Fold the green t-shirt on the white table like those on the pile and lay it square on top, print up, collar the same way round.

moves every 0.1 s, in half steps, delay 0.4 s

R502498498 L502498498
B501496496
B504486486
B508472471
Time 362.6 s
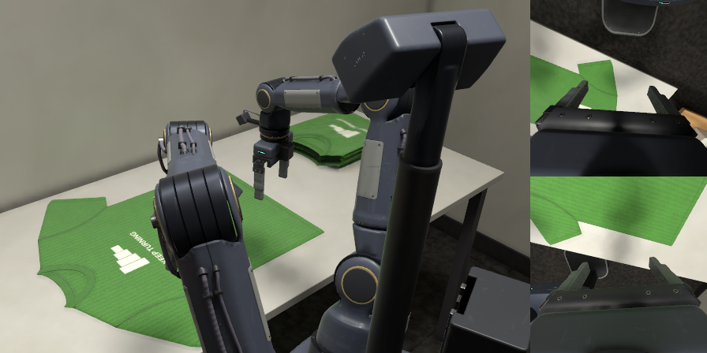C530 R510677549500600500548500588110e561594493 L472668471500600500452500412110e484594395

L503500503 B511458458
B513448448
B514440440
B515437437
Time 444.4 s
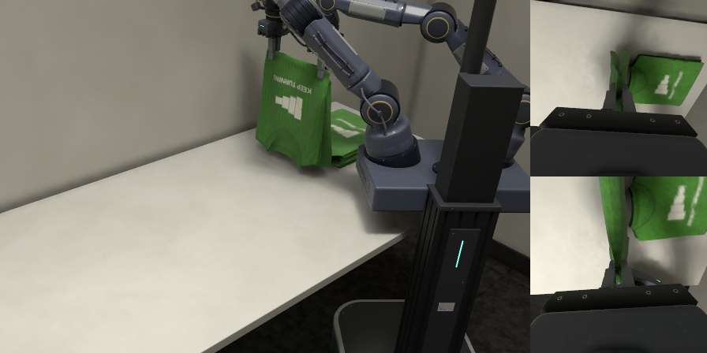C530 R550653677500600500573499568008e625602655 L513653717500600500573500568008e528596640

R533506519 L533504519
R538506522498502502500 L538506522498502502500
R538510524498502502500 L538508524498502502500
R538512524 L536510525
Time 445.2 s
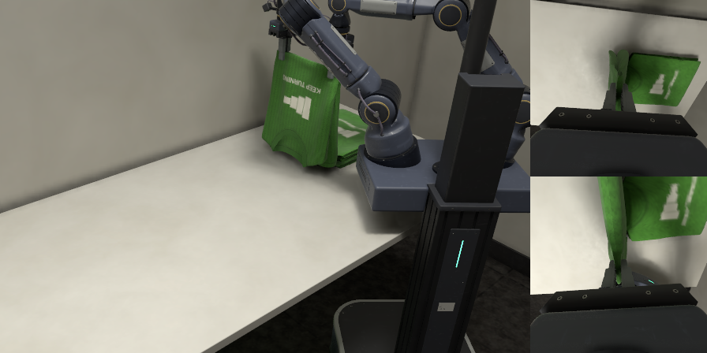C530 R561656686498600499574502567008e635593657 L524656726498600498574503567008e527597648

R532522524497500505500 L531522522
R531526522 L531526522498500502500
R531526520498500502500 L529524520497500503500
R529526520497500503500 L529526520497500505500
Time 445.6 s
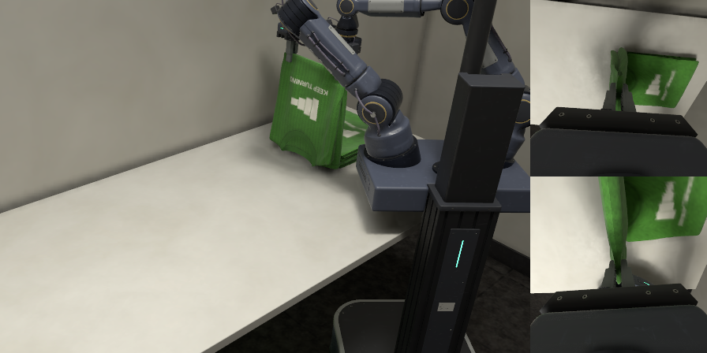C530 R566660690496600496574505567008e640589660 L529659730496600496574506567008e527600654

R529526522497500505500 L529526522497500505500
R529526522497500505500 L529526520
R529526520 L529526520497500503500e498526537
R529526520498500502500 L529526520497500505500
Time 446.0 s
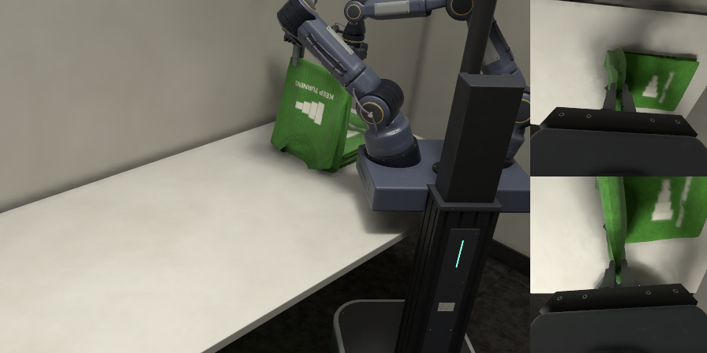C530 R572666696493600494574509567008e644588664 L535666736493600493574510567008e527603661

R529528520497500503500 L529528522
R529528520497500505500 L527528521499500504500
R527530519 L527528519497500505500
R526530517498500502500 L529528518
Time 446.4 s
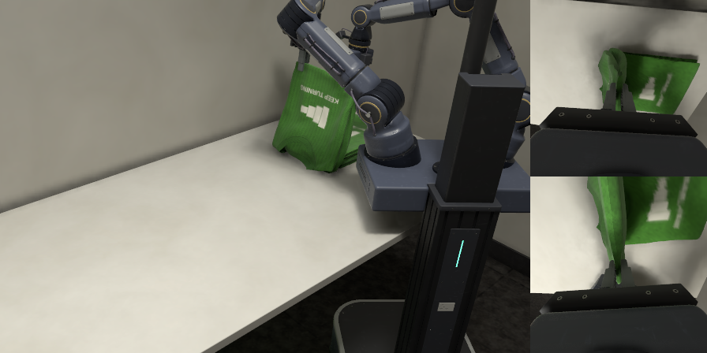C530 R577671700491599492573511567008e647587667 L540671740491599491573513567008e527607669

R527530519497500503500 L527528519497500503500
R527530519497500505500 L525530519
R527530519497500505500 L527530519497500505500
R527528519497500503500 L527528519
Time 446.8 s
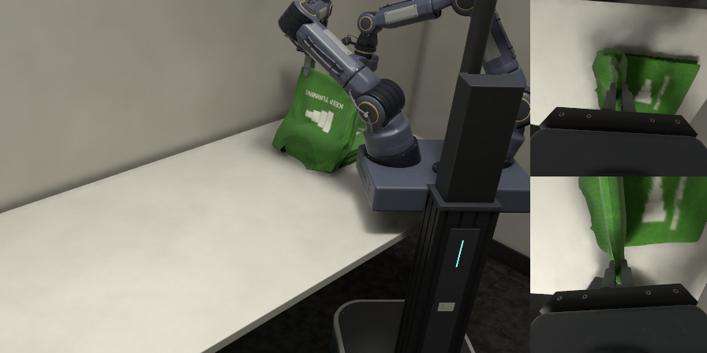C530 R582678704489599490573514567008e649587671 L546677745488599489573516566008e529611676

R527528519497500503500 L527528521499500504500
R527530519497500503500 L527530519498500502500
R527530519499500504500 L527528519497500503500
R527530521499500504500 L527528519497500503500
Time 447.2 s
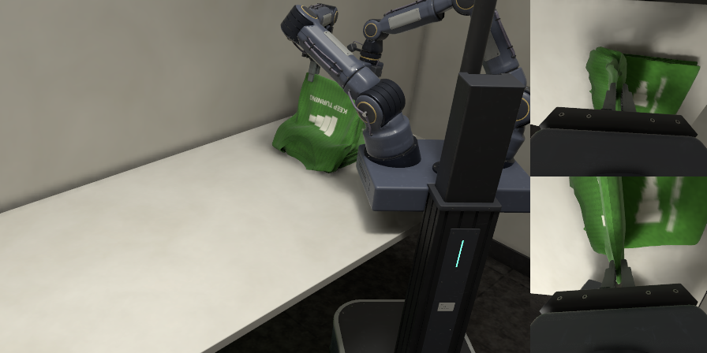C530 R587684709487598488573518566008e652588676 L550684749486598487573519566008e531615684

R527528521498500502500 L527528521497500505500
R527528521497500503500 L527530521e520532536
R527528521 L527530521498500502500
R527530519497500505500 L527528519498500502500
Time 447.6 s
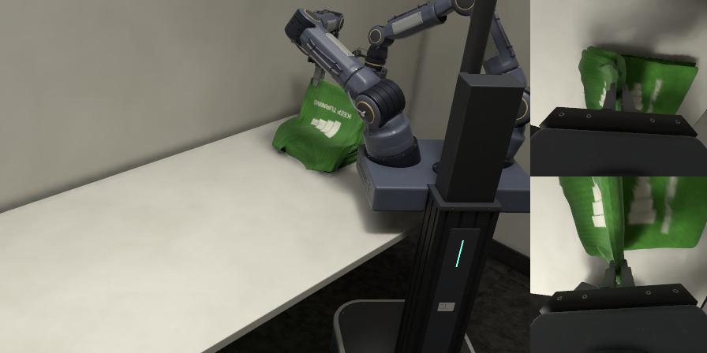C530 R592690713484598486572521566008e654590681 L555690754484598485572522566008e535619691

R527530519 L527528519499500504500
R527528519497500503500 L527528519499500504500
R527528519498500502500 L527528519497500503500
R527528521499500504500 L529528520497500503500
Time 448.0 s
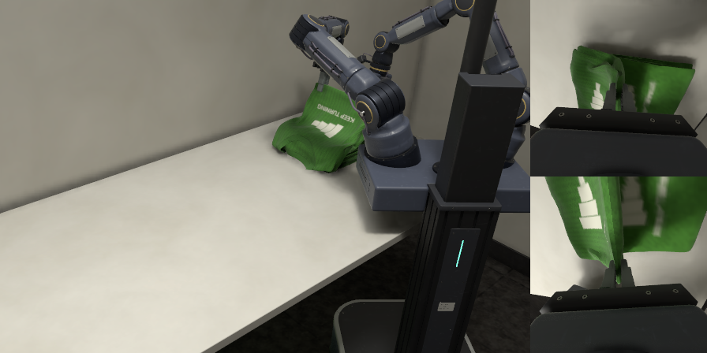C530 R597697718483597484572524566008e656593687 L560697758482597483572524565008e539625698

R527528521499500504500 L527528521
R529528520497500503500 L527528521499500504500
R527528521497500503500e508520525 L527526519
R527528521497502503500 L529528520497500505500
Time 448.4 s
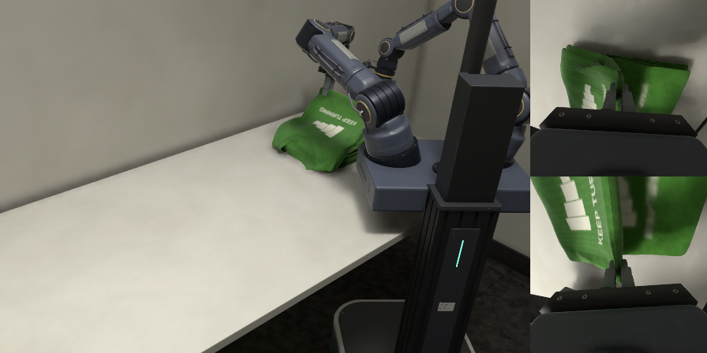C530 R602703722480596482571526565008e659596692 L566703763480596481571527565008e545630704

R527528521497500505500 L527528521497500505500
R529528520497500505500 L529528520497500505500
R529526520497500505500 L527526521497500503500
R529526520 L529526520497500503500
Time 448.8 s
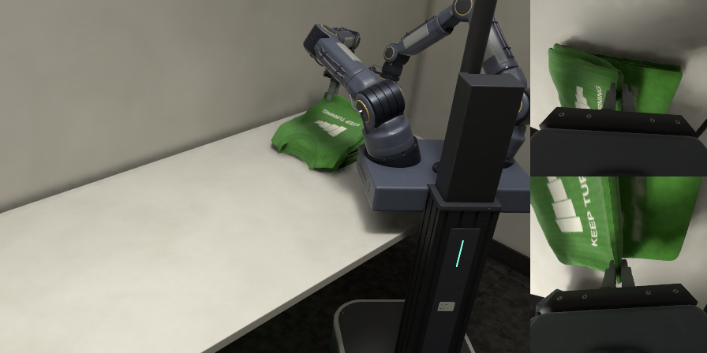C530 R607709727479596480571529564008e661600697 L571709767478595480570530564008e552636709

R529526522497500505500 L529526522497500505500
R529524522497500505500 L529522522
R529522522497500503500 L530520524499502504500
R529520522498500502500 L529518522
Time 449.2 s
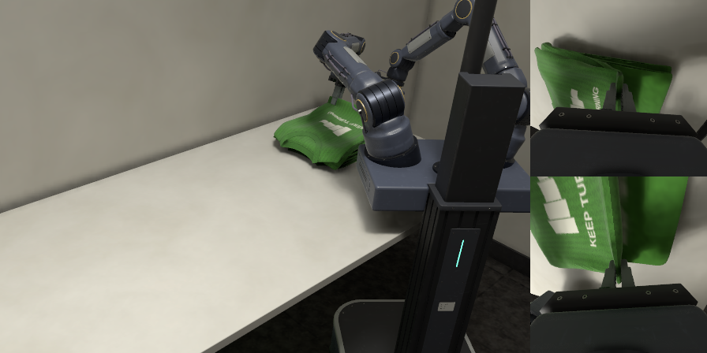C530 R613715732476594478570533564008e664604703 L576715772476594477570533564008e561642715

R527516523 L529516520498500502500
R524512517 L522512518
R519508514498500500500 L519508512
R515506511 L514506509500500502500
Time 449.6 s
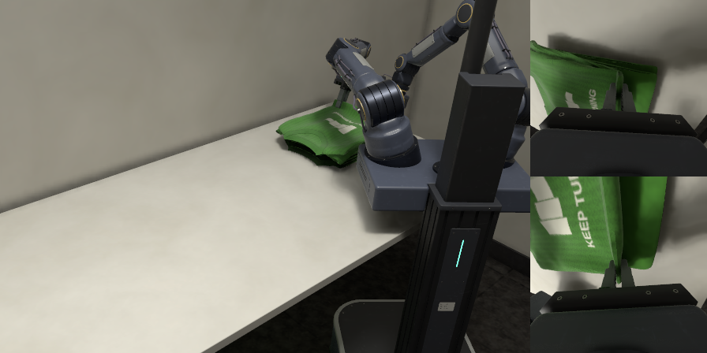C530 R618720737474593476569536563008e669609708 L582720777473593475569536562008e573649719

R510506506
hold
hold
hold
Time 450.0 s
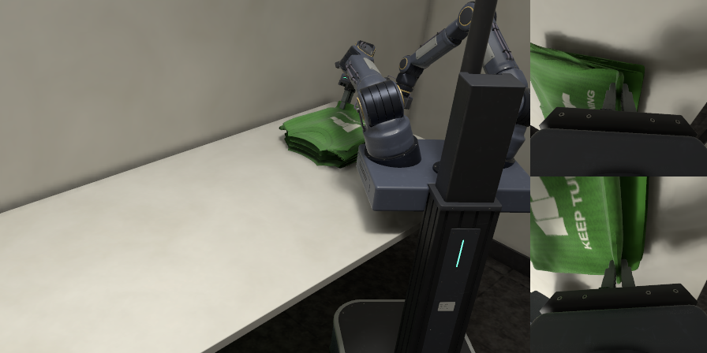C530 R622722740473593474569538562009e671612710 L585722781472593474568538563009e585655720

hold
R504498499502500500521 L503500497500500498521
R504496499 L503496497
R504494501 L504494499
R505494503502500498500 L504494501503500497500
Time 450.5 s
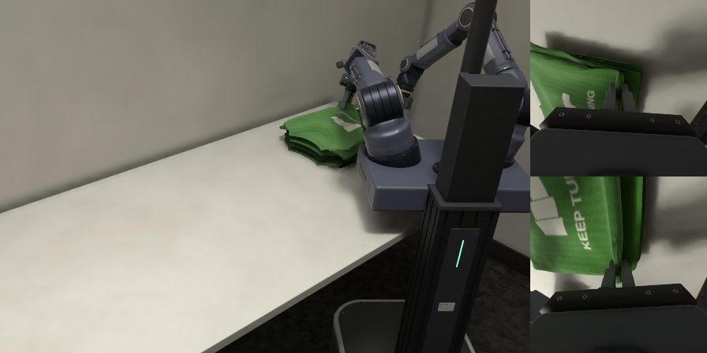C530 R622722740472593474568538562009e671612711 L586722781472592474568538562009e586656720

R508488507507500492500 L509490504507500492500
R512482508512500487500 L512480508510500490500
R514470509513500487500 L517470511513500487500
R517462511513500487500 L514462509513500485500
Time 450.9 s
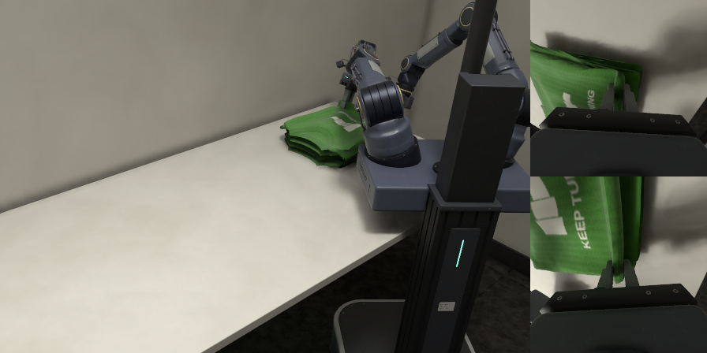C530 R623722741473593475569537562030e672612710 L587721782473593474569538562028e587656720

R515454511513500485500 L512454508515500484500
R510448506513500485500 L509448504513500485500e451466490
R502442500513500485500 L504440499513500485500
R496440493513500485500 L496440493513500485500
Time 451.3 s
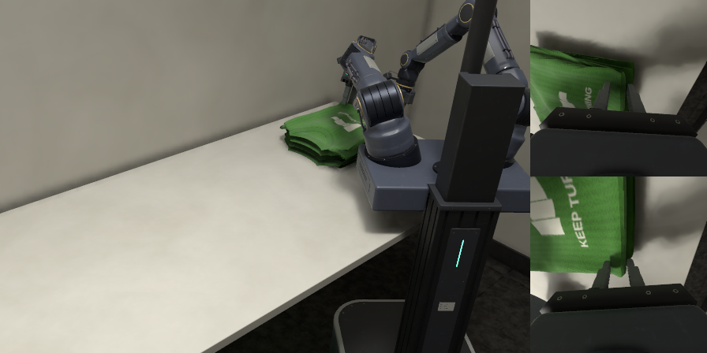C530 R626715744482597484572524565030e669606706 L589715784482597483572525565030e580649719

R492452490508500490500 L489452488510500490500
R489468486505500495500 L487468487
R486470483 L484470483502500498500
R480464474502500498500 L477462478502500498500
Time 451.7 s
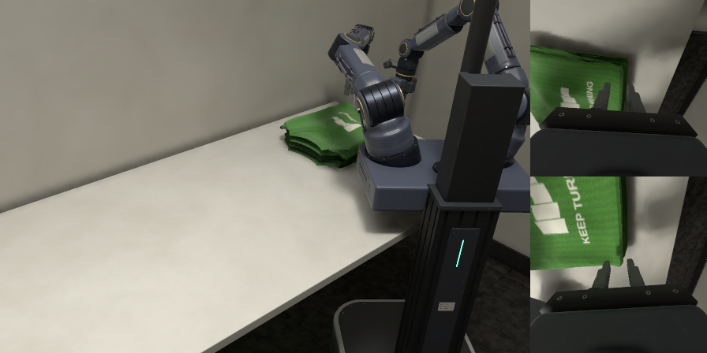C530 R626704744492599493573511567030e665597697 L589704784492599493574511567030e568640716

R472454465503500497500 L465454471503500497500
R466450458503500495500 L459450464503500495500
R462452457503500495500 L455452461503500495500
R460458456503500495500 L452458459503500495500
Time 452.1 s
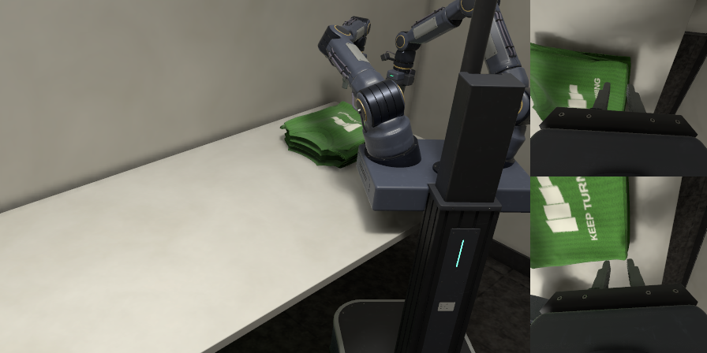C530 R623698741494600494574508567030e663593691 L586698782493600494574509567030e560634712

R458468456503500497500 L452466457e446476459
R455474455503500497500 L449472456502500498500e445480455
R451478453 L449476454502500498500
R448478450502500498500 L447478452502500498500
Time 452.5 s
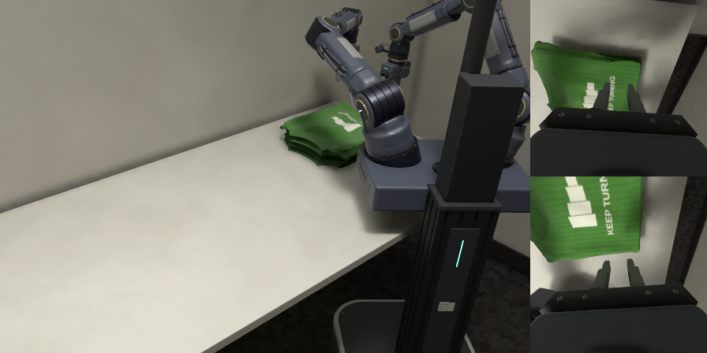C530 R616689732497600497574504567030e660588683 L577689774496600497574505567030e548626704

R448482448502500498500 L447482452502500498500
R448486448 L444484451502500498500
R453490455502500500500e469502472 L451488455502500498500
R461492462 L459492462
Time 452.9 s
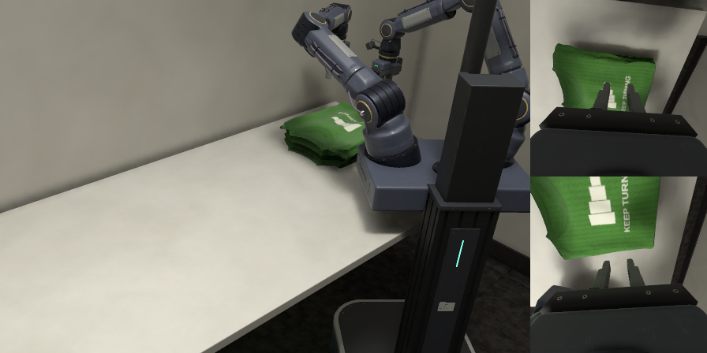C530 R606684723499600499574502567030e656586676 L566684765498600499574503567030e537621694

R471496470 L471496472
R481498478500500500500 L479498478
R491498488 L489498488500500500500
hold
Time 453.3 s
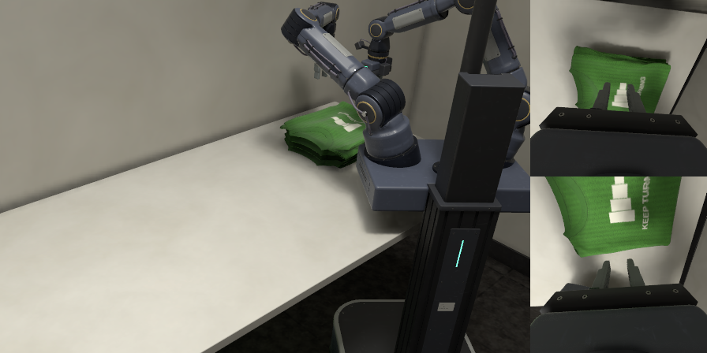C530 R596682714500600500574500567030e650586670 L556682756499600500574501567030e530616683

L502498498
hold
R502498498500500500504 L501498496500500500504
R505494493 L499494488e492504493
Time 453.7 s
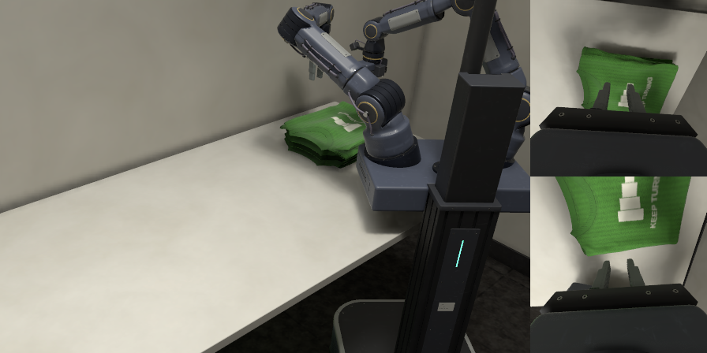C530 R593682711500600500574500567030e649586669 L553682754500600500574500567030e528615680

R508490488500500500511 L500488480500500500512
R513484483 L497482468
R516480478500500500522 L495478458500500500523
R518474471 L494474446
R521468467500500500511 L491468439500500500511
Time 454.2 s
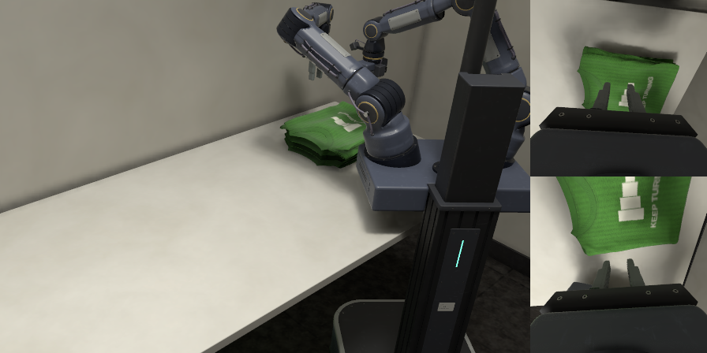C530 R593681710500600500574500567031e649586668 L552681752500600500574500567030e527615678

R523468464 L492466434
R523468466500500500512 L492466434500500500511
R521468467 L492468434e502466434
R523468464500500500511 L489468433500500500511e505466431
